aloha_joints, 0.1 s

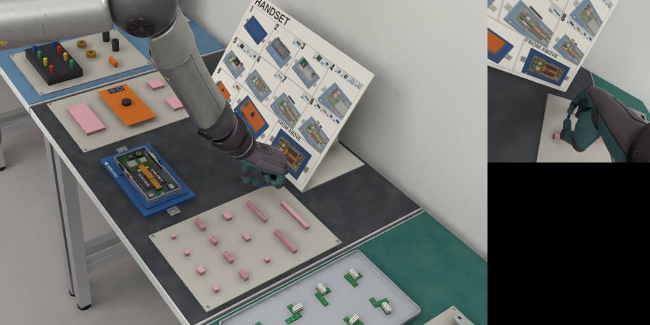R joints 36 78 24 83 32 -23 -52, 627 -182 49, 4 -1 -100, 93 -36 4, 4, tips 18 31 107, 18 58 108, 7 43 72, -10 40 64, -21 39 58. Torso joints 864. Base. Camera -64 -952 979, 48 59 -64, 81 -58 7
[0.637, 1.358, 0.421, 1.452, 0.555, -0.395, -0.915, 0.04, 0.018, 0.031, 0.107, 0.018, 0.058, 0.108, 0.007, 0.043, 0.072, -0.010, 0.040, 0.064, -0.021, 0.039, 0.058, 0.864, 0.000, 0.000, 0.000]

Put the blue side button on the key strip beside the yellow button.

[0.556, 1.336, 0.444, 1.577, 0.719, -0.652, -0.801, 0.02, 0.017, 0.032, 0.105, 0.018, 0.056, 0.107, 0.007, 0.043, 0.072, -0.010, 0.040, 0.064, -0.021, 0.039, 0.058, 0.864, 0.000, 0.000, 0.000]
